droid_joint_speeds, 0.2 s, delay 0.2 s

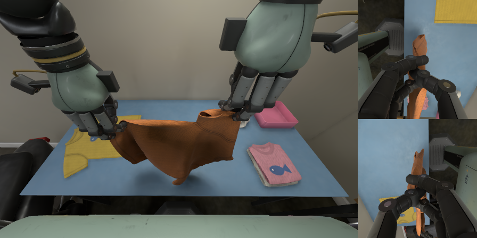R joints 167 30 -106 120 -77 69 -1, 302 -109 445, 0 1 -100, -100 0 0, 0, tips 0 5 139, 23 -8 140, 0 17 150, -23 -9 140. L joints 162 40 -105 133 -74 61 5, 300 154 383, 1 0 -100, 100 0 1, 0, tips 0 -5 140, 23 8 140, 0 -17 150, -23 6 142. Torso joints 659. Base. Head 0 49. Camera 131 0 603, 66 0 -75, 0 -100 0

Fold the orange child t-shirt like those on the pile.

[0.03, -0.10, 0.01, -0.11, -0.02, 0.07, -0.08, 1.00, 0.000, 0.000, 0.000, 0.000, 0.000, 0.000, 0.000, 0.000, 0.000, 0.000, 0.000, 0.000, 0.00, 0.00, 0.00, 0.00, 0.00, 0.00, 0.00, 1.00, 0.000, 0.000, 0.000, 0.000, 0.000, 0.000, 0.000, 0.000, 0.000, 0.000, 0.000, 0.000, 0.000, 0.000, 0.000, 0.00, 0.00, 0.00]
